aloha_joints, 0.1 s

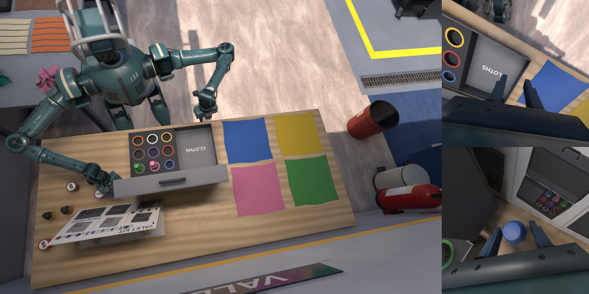R joints 82 59 -100 108 62 -44 -147, 530 -220 44, 51 26 -82, 46 -89 0, 58. L joints 121 74 -106 121 103 -96 46, 365 319 206, 2 -1 -100, 1 100 -1, 36. Torso joints 369. Base. Camera 829 85 1287, -25 22 -94, 41 91 10
[2.106, 1.294, -1.857, 2.105, 1.805, -1.675, 0.798, 0.32, 1.430, 1.028, -1.747, 1.879, 1.076, -0.770, -2.565, 0.53, 0.369, 0.000, 0.000, 0.000]

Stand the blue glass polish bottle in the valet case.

[2.106, 1.294, -1.857, 2.105, 1.805, -1.675, 0.798, 0.32, 1.428, 1.028, -1.747, 1.882, 1.064, -0.770, -2.559, 0.48, 0.369, 0.000, 0.000, 0.000]
